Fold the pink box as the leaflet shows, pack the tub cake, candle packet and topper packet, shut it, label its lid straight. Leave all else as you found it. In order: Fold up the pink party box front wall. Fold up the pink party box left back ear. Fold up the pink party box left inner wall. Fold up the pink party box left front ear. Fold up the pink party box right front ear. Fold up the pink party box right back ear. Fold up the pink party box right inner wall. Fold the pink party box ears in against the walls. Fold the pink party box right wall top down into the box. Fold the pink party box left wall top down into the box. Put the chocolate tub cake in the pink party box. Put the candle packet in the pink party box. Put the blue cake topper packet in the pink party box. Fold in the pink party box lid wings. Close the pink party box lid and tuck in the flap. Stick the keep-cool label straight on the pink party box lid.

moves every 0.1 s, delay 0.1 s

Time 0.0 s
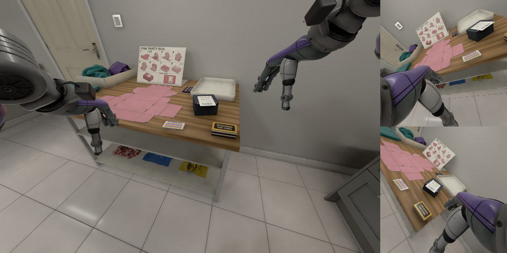C536 R553533332500600500487500599096t515488623i521606624m504606625r487607622e610524272 L441556318500600500513500401096t515512623i521394624m504394625r487393622e386536255

hold
R500497500 L500497500
R500491499e498498503 L500491499e504502503
R500484499e496493503 L500484499e506500503
R500478499e496487503 L500478500e507494503
R500473500501500500500e495483504 L500473500e508490504
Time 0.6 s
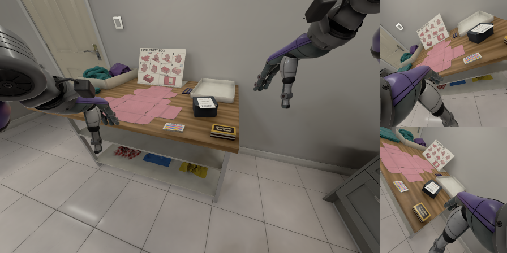C536 R553532333500600500487500599096t515488623i521606624m504606625r487607622e608527275 L441555320500600500513500401096t515512623i521394624m504394625r487393622e388541258

R500474500e495482503 L500474500e507488504
R500479500e497483501 L500480500501500500500e505488501
R500482500e497484501 L500482500e504488500
R500482500e497484501 L500481500e505488501
R500480501e497482500 L500479501e506486502
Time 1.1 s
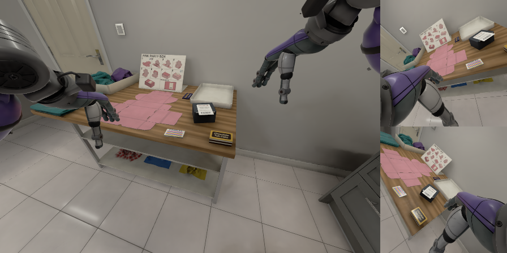C536 R553530336500600501487499599096t515488623i521606624m504606625r487607622e606528279 L441553322500600501513501401096t515512623i521394624m504394625r487393622e390545261

R500479501e497481500 L500480501e506486502
R500480500e497482500 L500481500e506487502
R500482500e498483500 L500482500e506489502
R500487501499500500500e498485499 L500486500499500500500e506492501
R500494501e499490499 Le506497500
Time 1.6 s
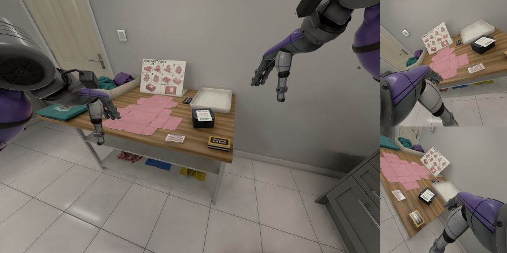C536 R552530338500600501487499599096t515488623i521606624m504606625r487607622e605530281 L440553324500600501513501401096t515512623i521394624m504394625r487393622e393549264

hold
hold
L500499500
hold
hold
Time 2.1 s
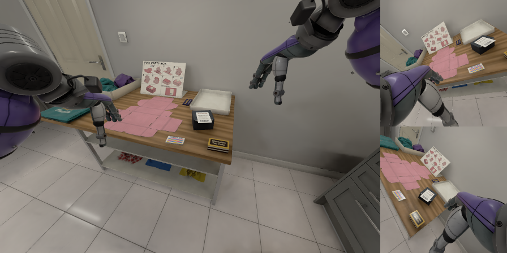C536 R552533339500600500487500599096t515488623i521606624m504606625r487607622e604531281 L440556325500600500513500401096t515512623i521394624m504394625r487393622e394551265

B500501500
B502502499
B503505498
B505508497
B507510495
B509512494
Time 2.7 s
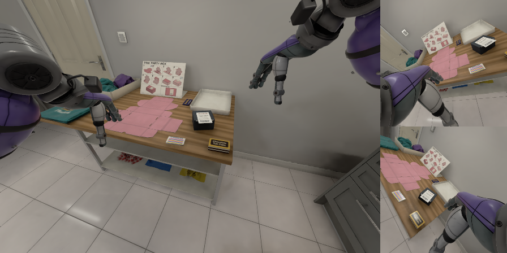C536 R552533339500600500487500599096t515488623i521606624m504606625r487607622e604530281 L440556325500600500513500401096t515512623i521394624m504394625r488393622e394551265

B510515493
B511517493
B512519492
B514521491
B515523490
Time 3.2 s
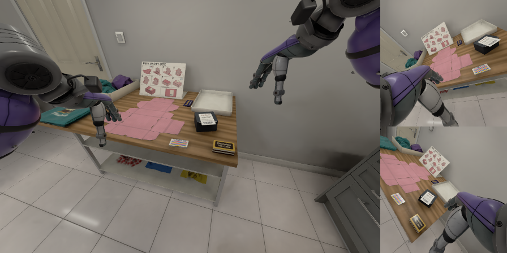C536 R552533339500600500487500599096t515488623i521606624m504606625r487607622e604531281 L440556325500600500513500401096t515512623i521394624m504394625r487393622e394551265

B517525489
B518527488
B519529487
B521531486
B522532486
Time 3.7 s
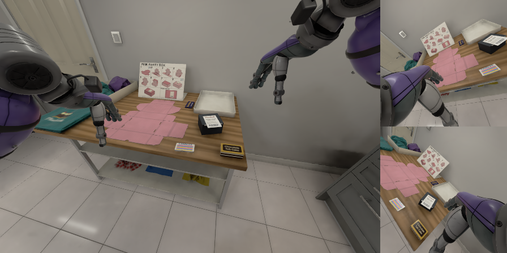C536 R552533339500600500487500599096t515488623i521606624m504606625r487607622e604531281 L440555325500600500513500401096t515512623i521394624m504394625r487393622e394551265

B523534485
B523535484
B524536484
B525537484
B525537484
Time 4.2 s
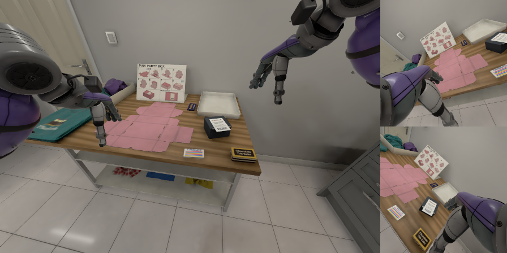C536 R552532339500600500487500599096t515488623i521606624m504606625r487607622e605531281 L440556325500600500513500401096t515512623i521394624m504394625r487393622e394551265

B526538483
B526539483
B527539482
B527539482
B526539483
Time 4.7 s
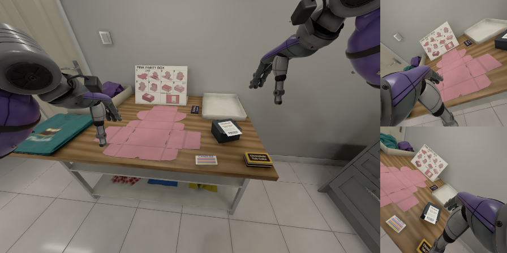C536 R552532339500600500487500599096t515488623i521606624m504606625r487607622e605531281 L440556325500600500513500401096t515512623i521394624m504394625r487393622e394551265

B526540483
B527540483
B526539483
B526537483
B526538483
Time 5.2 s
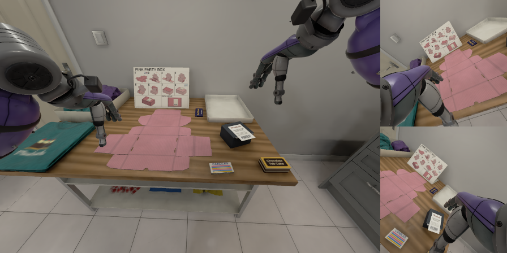C536 R552533339500600500487500599096t515488623i521606624m504606625r487607622e603530281 L440556325500600500513500401096t515512623i521394624m504394625r487393622e392551267

B525537483
B524536484
B524535484
B522534485
B521532486
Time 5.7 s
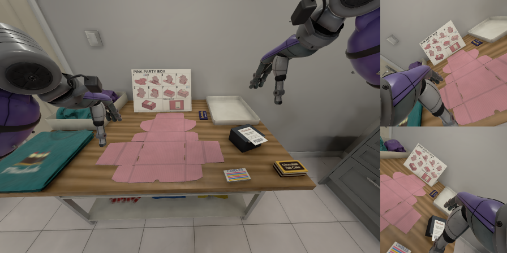C536 R552532339500600500487500599096t515488623i521606624m504606625r487607622e605530281 L440556325500600500513500401096t515512623i521394624m504394625r487393622e394551265

B520530487
B519529487
B519528488
B518526489
B516524490
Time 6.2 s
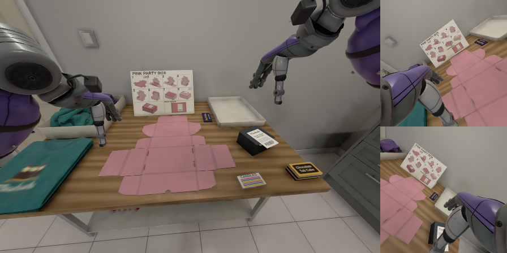C536 R552532339500600500487500599096t515488623i521606624m504606625r487607622e604530281 L440556325500600500513500401096t515512623i521394624m504394625r487393622e394551265

B514521490
B513519491
B512518492
B510515493
B508513494
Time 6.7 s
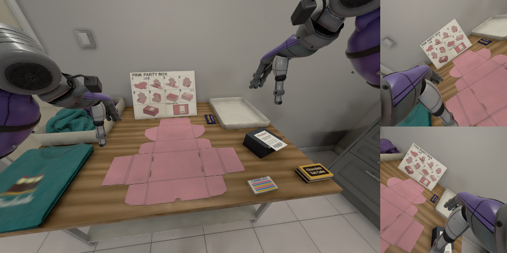C536 R552533339500600500487500599096t515488623i521606624m504606625r487607622e605530281 L440556325500600500513500401096t515512623i521394624m504394625r487393622e394551265

B507510496
B505508497
B504506498
hold
hold
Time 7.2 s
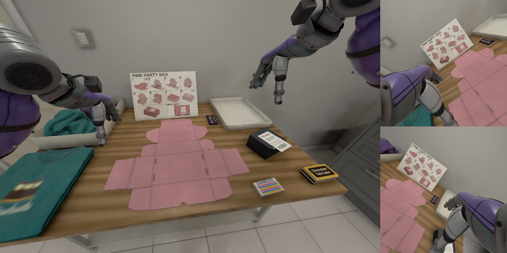C536 R552533339500600500487500599096t515488623i521606624m504606625r487607622e605530281 L440556325500600500513500401096t515512623i521394624m504394625r487393622e394551265

hold
hold
Li499500500m500505500r500501500
Li497500500m500529496r500518501
Li496500500m501553477r501548490
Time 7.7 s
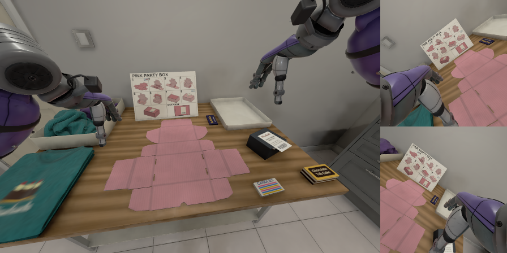C536 R552532339500600500487500599096t515488623i521606624m504606625r487607622e605530281 L440556325500600500513500401096t515512623i521394624m504395625r488393622e394551265

Li496500500m502551460r502562461
Li497500500m502529457r502542450
Lm501509473r502515459
Lm500501490r501502484
Lm500501497r500500494
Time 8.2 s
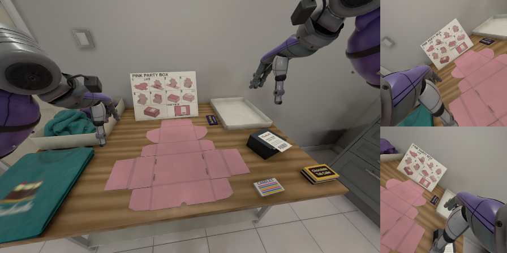C536 R552533339500600500487500599096t515488623i521606624m504606625r487607622e605530281 L440556325500600500513500401072t515512623i515395624m506456578r490460573e394551265

Lr500500497
Rt515509502i501506498m500502500
Rt545536498i502518491m500514497r499507498
Rt558565481i504527484m500523494r498516493
Rt539584461i504530477m500534485r496530483
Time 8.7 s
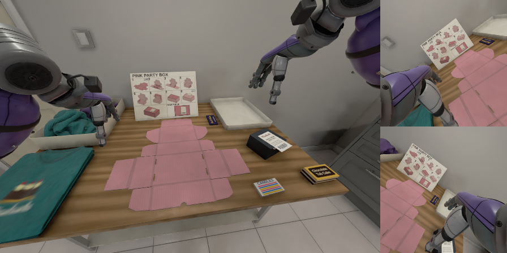C536 R552533339500600500487500599092t549510624i523617619m504616624r487611620e604530281 L440556325500600500513500401071t515512623i515396624m506457575r490460566e394551265

Rt500579454i503518484m501528484
Rt480552468m501520484r497519485
Rt480524486i501504495m500510490
Rm500505495r499505494
Rt495502501r500503496 L502501499t500498501i500502501
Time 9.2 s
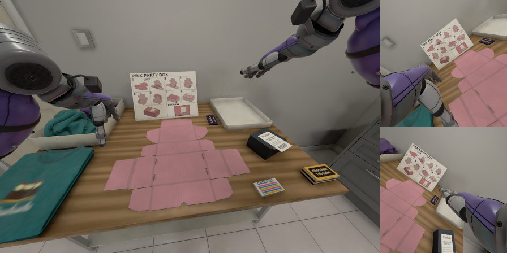C536 R552532339500600500487500599030t561601575i526641599m505651603r482643600e604530281 L440556325500600500513500401071t515512623i515396624m506457575r490460566e394551265

Rt497501501r500502498 L516511493501502500500t500493501i500508501e498498498
L532524487501505500500t500488501i500512501e496495497
Rt502500499 L539529483501507500500t500486501i500513496e500502500
Rt502500499r500501498 L542531481501507500500i500511490
L541530482501506500500i500512483
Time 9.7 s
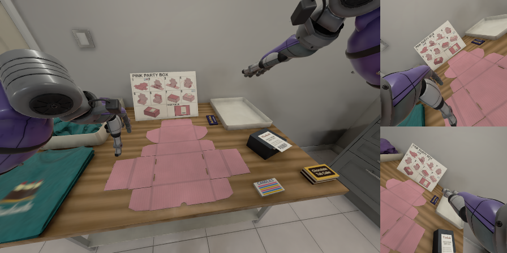C536 R552533339500600500487500599030t556603575i527643597m504653602r482646597e605530281 L452564320500600502506502400053t515501626i515410625m506457575r490460566e394551265

Rr500499501 L541531482501507499500t500499497i501511487
Rt498501500r500499501 L540529483501507499500t500495493i501509493
L541530482501506500500t500490485i500503498
L541530482501506500500t500490484i500503499
L542531482501507500500t500491489i500501500e525520509
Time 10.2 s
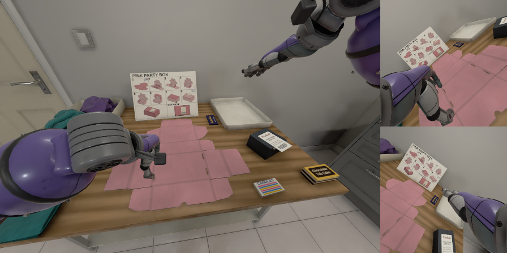C536 R552532339500600500487500599030t556604575i527643597m504653602r482645597e604530281 L474580310500600504494504400033t516489618i516426608m506457575r490460566e404562270

L540529483501507500500t499500502i500503500
Rt501500500 L540529483502507499500t500493500i501510497m500500498r500500498
L541531482502507499500t501498498i500499500m500499500r500499500
Rt499500500 L538528483501506500500t501500496i500497501r500500501
Rt497501500 L526519488t500502498m500500501r500500501
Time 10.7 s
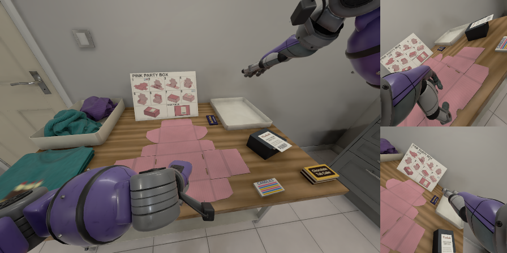C536 R552533339500600500487500599030t557603574i527643597m504653602r482645597e604530281 L497597301501600506482507402020t516479609i517433606m506457574r490460565e419574273

Lt501499499e506502502
Rt499501500
Rt501500500 Lt500498500
L500500500
Rt501500500
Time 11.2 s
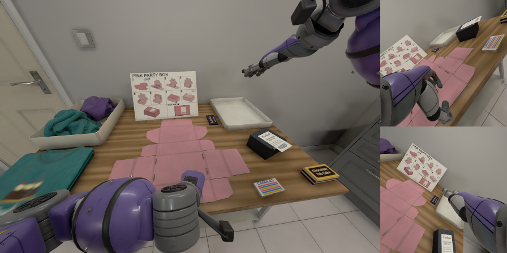C536 R552532339500600500487500599029t556604574i527643597m504653602r482645597e604530281 L503602298501600507479507403022t516479606i517428608m506457575r490460566e424577274

Rt502499500
R497501500499500501500t499500500
R493504499498499504500
R489506499497498507500t499500500
R485508498496497509500
R479510497494496512500t501500500
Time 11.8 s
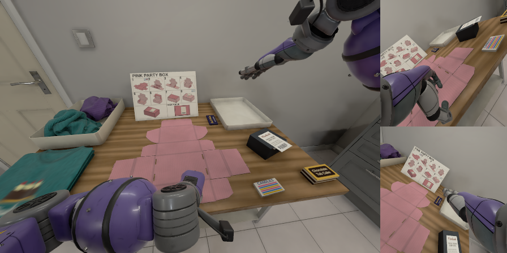C536 R548534338493600497485502599029t555604574i527643597m504653602r482645597e604532281 L503602298501600507479507403022t516479606i517428608m506457575r490460566e424577274

R474510496492496515500
R471510494491497519500e500511500
R467509491488497522500e499511500
R466506489485497525500t501500500e499514500
R464503488483498528500e499516499 L500500500
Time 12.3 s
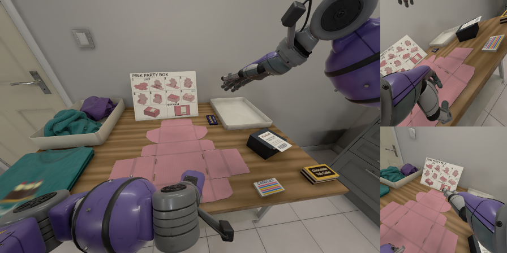C536 R531539334461589478475513596029t556604574i527643597m505653602r482645597e603537282 L503602298501600507479507403022t516479606i517428608m506457575r490460566e424577274

R465499488480500530500t499500500e498519499
R466492488476502533500t497501500e498520498
R470486491472503535500e498522497
R477480495468504537500t499501500e497524496
R485476500464505538500e497527494
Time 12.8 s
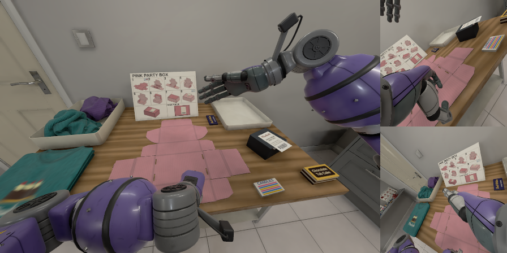C536 R512533327420535451463535586029t554604574i527643597m505653602r482645597e602547282 L503602298501600507479507403022t516479606i517428608m506457575r490460566e424577274

R494473507460506538500e498526492
R504473513456505537500e499525490
R514476519453504538500t500500501e499526488
R523482525450502537500e499527486
R532491531447500537500e498527484
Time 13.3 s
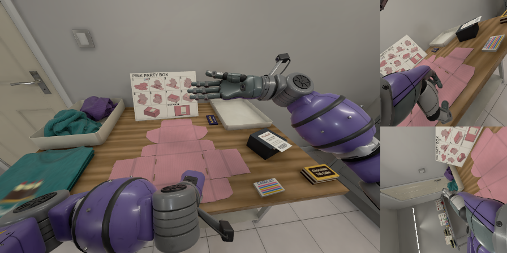C536 R513515334426439471435556551029t556604575i527643597m505653602r482645597e601561277 L503602298501600507479507403022t516479606i517428608m506457575r490460566e424577274

R539502537446498538500e499526482
R546516542444497540500t500500499e499526479
R549531542444496540500e499525477
R550546540444495541500e499524475
R549561536445495542500e499523474
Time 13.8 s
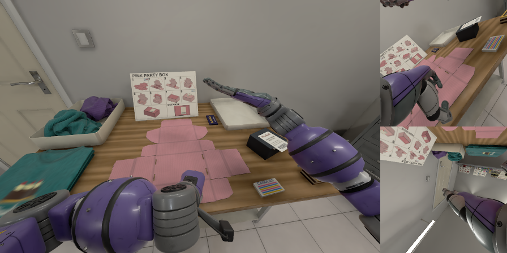C536 R539522359485418555402518500029t555604574i527643597m505653602r482645597e601575267 L503602298501600507479507403022t516479606i517428608m506457575r490460566e424577274

R546574528445495543500e499521472
R540584517446495545500e499519470
R534591506448496546500e499517469
R527595496448497546500e499515470
R514594489449498543500
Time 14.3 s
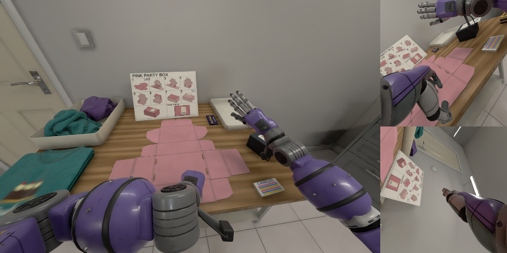C536 R563570371512508599422439515030t555604574i527643597m505653602r482645597e601585251 L503602298501600507479507403022t516479606i517428608m506457575r490460566e424577274

R495587491451497533500e492511492
R474566500459493516500e486507515
R459544507469487502500e483502532
R456527508476483494500e483497538
R456518503479481491500e484492540
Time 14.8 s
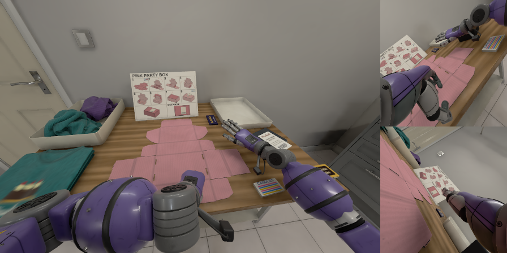C536 R549611369487579560437447556030t556604574i527643597m505653602r482645597e594588257 L503602298501600507479507403022t516479606i517428608m506457575r490460566e424577274

R460509498482480491500e486488537
R465504494484479491500
R469499491485478491500
R474494489486479491500
R480491488488480492500
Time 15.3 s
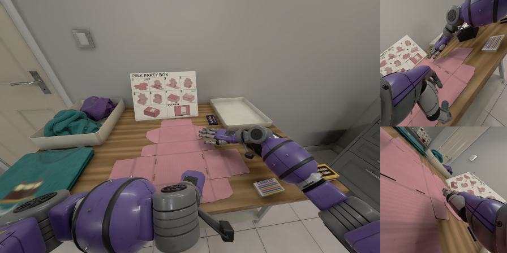C536 R532613365485594531413473540030t556604574i527643597m505653602r482645597e588582273 L503602298501600507479507403022t516479606i517428608m506457575r490460566e424577274

R484488488489481492500e489480526
R489486488491482493500e491479523
R492485488492483493500e491480520
R495486489493485493500e491482517
R497487491494487494500e491483515
